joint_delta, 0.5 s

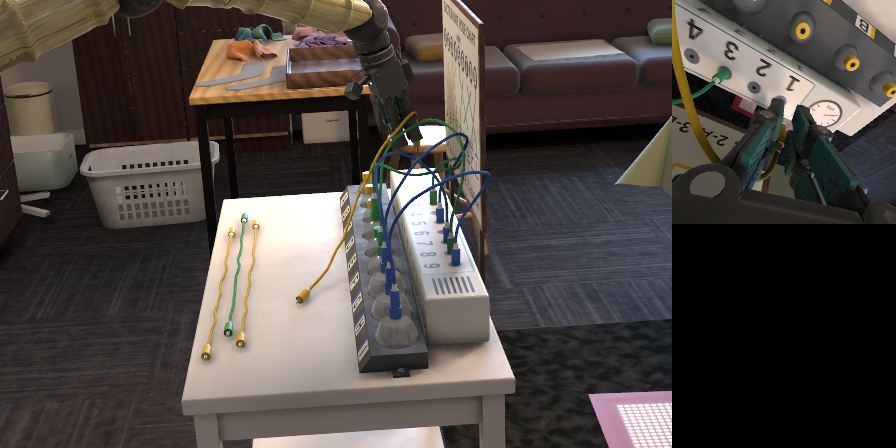R joints 112 -5 26 45 -33 -55 33, 1061 4 984, 30 -2 -95, 8 100 1, 12. Torso joints 622. Base. Camera 303 -1841 1515, 30 90 -33, 94 -33 -6

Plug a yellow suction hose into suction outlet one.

R475496495465497501487488
